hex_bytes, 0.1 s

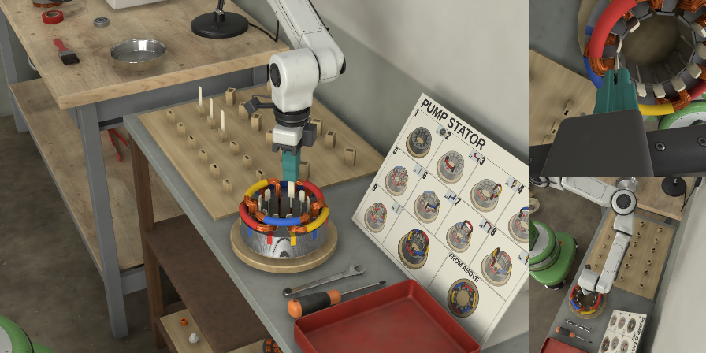R 43 874 1342, 0 100 0, -33 0 -94, 2. Base. Camera 1007, -1 55 84, 100 1 0

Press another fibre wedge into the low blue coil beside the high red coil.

7FF8068398007F4802FFF800800800
